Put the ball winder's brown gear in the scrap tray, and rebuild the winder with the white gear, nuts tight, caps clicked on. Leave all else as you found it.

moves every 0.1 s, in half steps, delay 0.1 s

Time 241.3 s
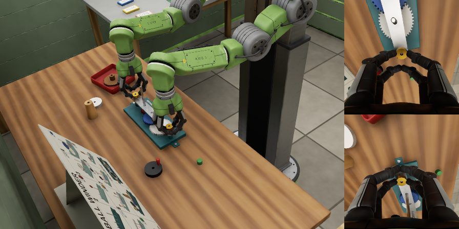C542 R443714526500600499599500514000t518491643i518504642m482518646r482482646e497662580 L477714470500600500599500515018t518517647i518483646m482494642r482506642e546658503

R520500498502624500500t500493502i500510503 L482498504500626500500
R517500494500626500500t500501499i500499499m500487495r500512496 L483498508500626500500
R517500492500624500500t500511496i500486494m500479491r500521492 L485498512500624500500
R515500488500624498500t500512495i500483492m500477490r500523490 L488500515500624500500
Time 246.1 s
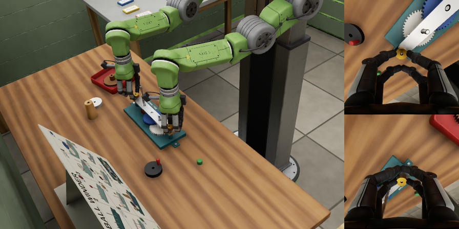C542 R440714523500600500542500591000t518492642i518504641m482517646r482483647e495659577 L480714473500600500542499591018t518517647i518482646m482494642r482505642e550653505

R514498515500624498500t500495502i500506503m500491497r500510497 L489498487500624500500
R517498512500624500500t500492503i500511504m500496499r500505499 L485498489498626502500
R519498510500626500500r500505498 L483498494500626502500
R521500504502626498500t500501499i500498499m500487495r500514495 L482498498500624500500
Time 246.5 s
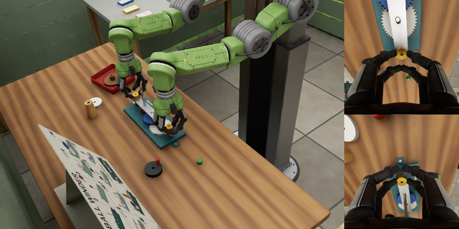C542 R442714525499600500593501536008t518487645i518511644m482518647r482482647e497662579 L478714470500600500593500536018t518517647i518483646m482494642r482505642e547655504

R520500500500624498500t500511495i500486493m500478490r500522490 L482500502500624500500
R520498496500624498500t500512495i500483492m500476489r500525489 L483498506500624502500
R519498494500624500500m500477490r500524489 L483498510500624502500
R515498490500624500500t500502500i500496499m500481493r500520492 L485498514500624500500
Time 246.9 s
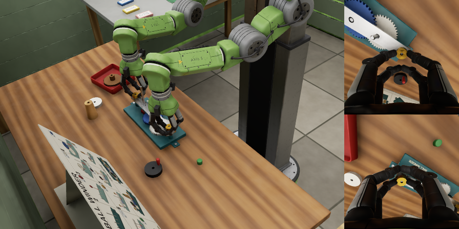C542 R446714525500600500587500450000t518493642i518504641m482517646r482483647e498666580 L474714470500600500587500451018t518517647i518483646m482494642r482505642e544657503

R513498487500618498500t500495502i500506503m500491497r500510497 L490498517500620500500
R509498489500594498500t500492503i500511504m500496499r500505498 L493498515500596500500
R505498493500566500500 L497498510500564502500t500487495i500518493m500508497r500492496
R504498498500534500500t500494502i500508503m500498499r500503499 L499498506500532502500t500495498i500506498m500503499r500497499
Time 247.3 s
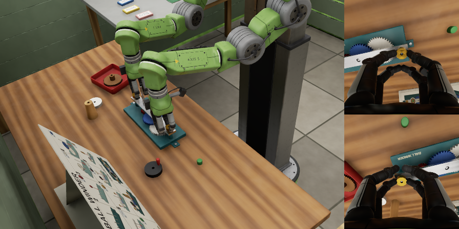C542 R448714522500600500526500404011t518486645i518512644m482519647r482482647e498669578 L472714473500600500526500404018t519517647i518483646m482494642r482505642e542660503

Rt500494501i500508501m500501499r500499499 L500498504t500501500i500499500m500499500r500501500
Rt500493501i500508501m500504500r500496500 L502500502500500500500t500501500i500499500r500501500
R500500502500490500500i500507501m500504500r500495500 L502500500500492500500t500502500i500498500m500498500r500502500
R499500506500462500500 L504500496500462500500t500502500i500498500m500498500r500502500
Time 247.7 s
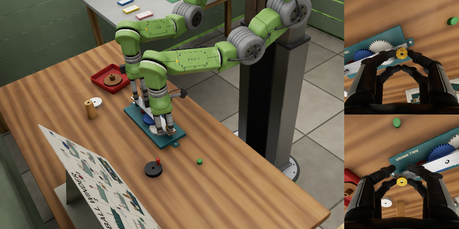C542 R448714522500600500522500402025t518479646i518520646m482521646r482480646e498669578 L471714473500600500522500402022t519519647i518481647m482492643r482507643e542660503

R497500512498430500500r500498500 L507498491500428500500t500505500i500495500m500492501r500508501
R493498515498402500500t500499500e503482508 L511498489500400500500i500497499m500490502r500511502e500512496
R489498515500384500500e500486504 L513498489500384500500t500502500i500498500m500489503r500511503e502512496
R487498513500376502500 L517498490500378500500m500492503r500509503
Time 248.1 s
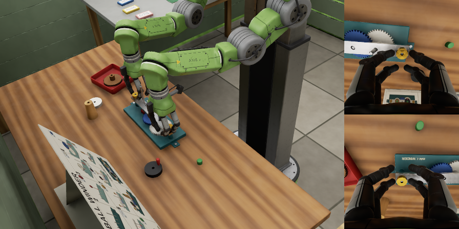C542 R446714525500600500576500435030t518477646i518523647m482523647r482477647e498666580 L473714471500600500576500435031t519524647i518477646m482483645r482517645e543661503

R485500510500376502500 L519500492500376500500m500495502
R484500504500376500500 L520500498500376500500m500497501
R482498502500376500500 L520498502500376500500r500502500
R483496496498376502500 L521498506500376500500
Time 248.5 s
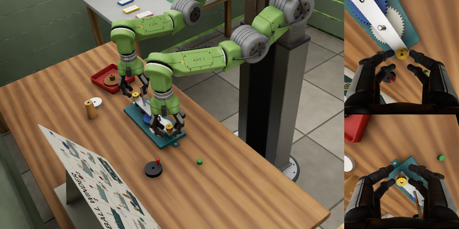C542 R443715526501600500598499517030t518477646i518523647m482523647r482477647e497664579 L477714470500600500598500517031t519523647i518477647m482478646r482522647e546658503

R485498493498376502500 L519500508500376500500m500499500
R487498489500376502500e493492495 L515500512500376500500e513490507
R489498487500374500500e493500493 L514498517500376500500e511490507
R492498485500374500500e491504491 L510498519500376500500e511488507
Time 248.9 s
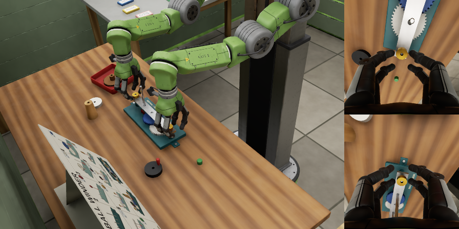C542 R440714523500600500549500587030t518477646i518523647m482523647r482477647e494662577 L480714472500600500550500587031t519523647i518477647m482477646r482523646e550655505

R496498482500376500500 L506500519500374500500
R502498482500376500500 L502500520500374500500
R506498483498376500500 L498498520500376500500
R509498485498378500500 L494498519500380500500
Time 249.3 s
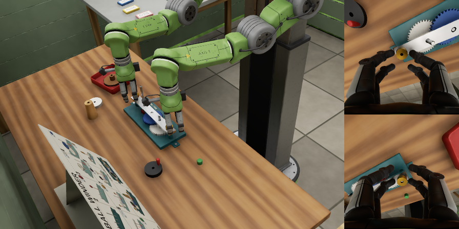C542 R440714519501600500464500593030t518477646i518523647m482523647r482477647e493660574 L480714476500600500464500593031t519523647i518477647m482477646r482523646e551651507

R511500489498388500500 L493498515500388500500
R509500493498420500500 L493498511500418500500
R508498495500454500500t500502500i500497500m500497500r500503500 L497500506500454500500t500496500i500503500m500503500r500498500
R504498498500480502500t500505500i500495500m500495500r500505500 L498498502500480502500t500494500i500506500m500505500r500495500
